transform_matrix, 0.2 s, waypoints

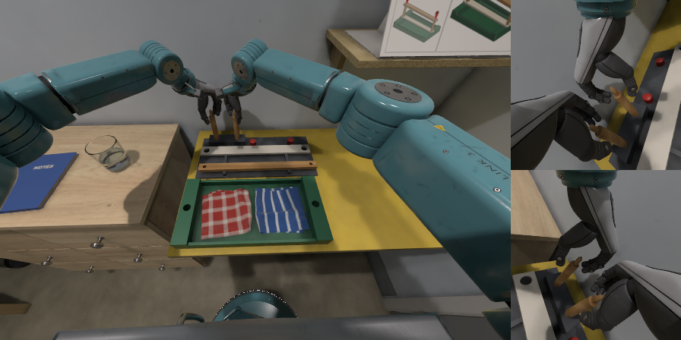R 692 50 131, 0 0 -100, 90 43 0, 39, tips 15 20 124, 21 74 125, 4 74 125. L 694 128 131, 0 0 -100, -90 44 0, 40, tips 15 -19 124, 21 -74 125, 4 -75 125. Base. Head -2 52. Camera 185 -3 476, 62 -2 -79, -4 -100 0
right matrix: -0.432 0.902 -0.003 0.692 0.902 0.432 -0.004 0.050 -0.002 -0.005 -1.000 0.131; gripper: 0.039; thumb: 0.015 0.020 0.124; index: 0.021 0.074 0.125; middle: 0.004 0.074 0.125
left matrix: -0.444 -0.896 0.000 0.694 -0.896 0.444 0.002 0.128 -0.002 0.001 -1.000 0.131; gripper: 0.040; thumb: 0.015 -0.019 0.124; index: 0.021 -0.074 0.125; middle: 0.004 -0.075 0.125
base: 0.000 0.000 0.000
head: -0.035 0.908

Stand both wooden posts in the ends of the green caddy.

right matrix: -0.433 0.901 -0.004 0.692 0.901 0.433 -0.002 0.050 0.000 -0.004 -1.000 0.114; gripper: 0.040; thumb: 0.015 0.019 0.124
left matrix: -0.443 -0.896 0.001 0.694 -0.896 0.443 0.002 0.128 -0.002 0.000 -1.000 0.114
head: -0.035 0.906
